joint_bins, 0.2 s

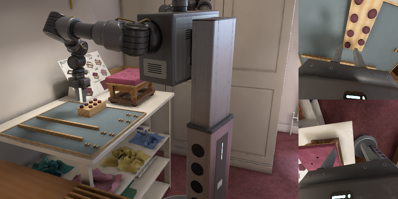R joints 125 57 -124 122 -78 14 39, 429 -399 253, 0 0 -100, -93 -36 0, 75. L joints 99 15 -125 85 -58 11 85, 574 176 105, 1 0 -100, -96 -26 -1, 33. Torso joints 776. Base. Camera -614 975 575, 62 -71 -33, -76 -65 -3

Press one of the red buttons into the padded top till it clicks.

128 128 128 128 128 128 128 174 126 129 128 125 129 130 125 76 128 128 128 128
